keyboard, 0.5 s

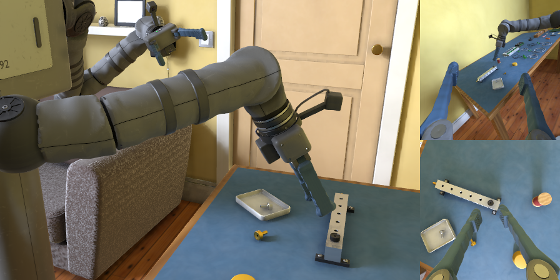R 186 343 651, 49 87 11, 16 3 -99, 36. L -76 151 1156, 47 7 -88, -81 43 -40, 124. Camera 1269, 0 34 94, 100 0 0

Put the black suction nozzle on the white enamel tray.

R> d17 f19 w4 e1
